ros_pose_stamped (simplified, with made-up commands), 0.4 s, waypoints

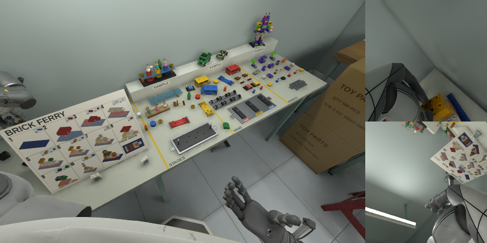R 228 -133 333, 12 28 95, 43 85 -31, 104, tips 9 -10 133, 25 112 135, 7 113 135, -11 113 131. L 404 810 123, 0 -1 -100, 50 -87 1, 5, tips 17 -35 123, 18 -66 124, 7 -48 73, -11 -45 65. Base. Camera 124 17 701, 60 11 -80, 19 -98 0
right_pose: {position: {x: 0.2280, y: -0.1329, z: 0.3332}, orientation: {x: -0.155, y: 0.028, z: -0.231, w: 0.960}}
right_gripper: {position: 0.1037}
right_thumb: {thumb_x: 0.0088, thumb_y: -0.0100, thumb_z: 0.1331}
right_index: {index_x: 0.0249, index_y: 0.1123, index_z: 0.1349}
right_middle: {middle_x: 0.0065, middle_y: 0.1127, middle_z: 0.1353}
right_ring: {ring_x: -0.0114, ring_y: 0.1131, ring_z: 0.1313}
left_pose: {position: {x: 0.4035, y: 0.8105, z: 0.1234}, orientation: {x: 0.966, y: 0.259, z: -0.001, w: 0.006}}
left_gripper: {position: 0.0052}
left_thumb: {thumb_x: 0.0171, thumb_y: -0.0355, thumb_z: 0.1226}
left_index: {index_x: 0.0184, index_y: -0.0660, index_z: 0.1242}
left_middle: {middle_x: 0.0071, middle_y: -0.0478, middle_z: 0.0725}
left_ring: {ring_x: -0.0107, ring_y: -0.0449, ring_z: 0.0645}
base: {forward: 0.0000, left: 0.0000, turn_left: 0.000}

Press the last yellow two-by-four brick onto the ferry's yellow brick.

right_pose: {position: {x: 0.2284, y: -0.1333, z: 0.3335}, orientation: {x: -0.155, y: 0.028, z: -0.231, w: 0.960}}
right_thumb: {thumb_x: 0.0088, thumb_y: -0.0099, thumb_z: 0.1331}
right_index: {index_x: 0.0249, index_y: 0.1122, index_z: 0.1349}
right_middle: {middle_x: 0.0065, middle_y: 0.1127, middle_z: 0.1354}
right_ring: {ring_x: -0.0114, ring_y: 0.1130, ring_z: 0.1314}
left_pose: {position: {x: 0.3902, y: 0.8242, z: 0.0914}, orientation: {x: 0.958, y: 0.288, z: -0.001, w: 0.000}}
left_gripper: {position: 0.0000}
left_thumb: {thumb_x: 0.0171, thumb_y: -0.0420, thumb_z: 0.1207}
left_index: {index_x: 0.0193, index_y: -0.0595, index_z: 0.1212}
left_middle: {middle_x: 0.0071, middle_y: -0.0483, middle_z: 0.0690}
left_ring: {ring_x: -0.0107, ring_y: -0.0459, ring_z: 0.0620}
